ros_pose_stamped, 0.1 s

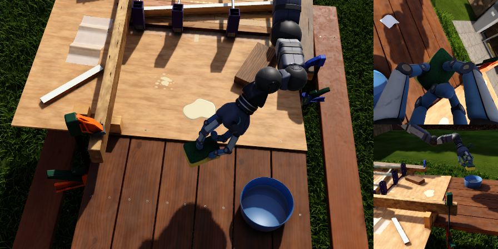R 617 -191 289, 46 -56 -68, -84 -53 -13, 42, tips 0 -28 148, 31 0 147, 0 29 149, 21 0 94. Base. Camera 1251 -220 1381, -54 -3 -84, -9 100 2
pose: {position: {x: 0.6167, y: -0.1906, z: 0.2887}, orientation: {x: 0.791, y: -0.465, z: 0.373, w: 0.137}}
gripper: {position: 0.0415}
thumb: {thumb_x: 0.0000, thumb_y: -0.0280, thumb_z: 0.1479}
index: {index_x: 0.0311, index_y: 0.0000, index_z: 0.1469}
middle: {middle_x: -0.0004, middle_y: 0.0295, middle_z: 0.1491}
ring: {ring_x: 0.0207, ring_y: 0.0000, ring_z: 0.0943}
base: {forward: 0.0000, left: 0.0000, turn_left: 0.000}

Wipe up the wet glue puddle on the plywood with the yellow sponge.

pose: {position: {x: 0.6167, y: -0.1904, z: 0.2888}, orientation: {x: 0.791, y: -0.465, z: 0.373, w: 0.137}}
gripper: {position: 0.0268}
thumb: {thumb_x: 0.0000, thumb_y: -0.0234, thumb_z: 0.1471}
index: {index_x: 0.0310, index_y: 0.0000, index_z: 0.1469}
middle: {middle_x: -0.0005, middle_y: 0.0213, middle_z: 0.1465}
ring: {ring_x: 0.0207, ring_y: 0.0000, ring_z: 0.0947}
base: {forward: 0.0000, left: 0.0035, turn_left: 0.000}
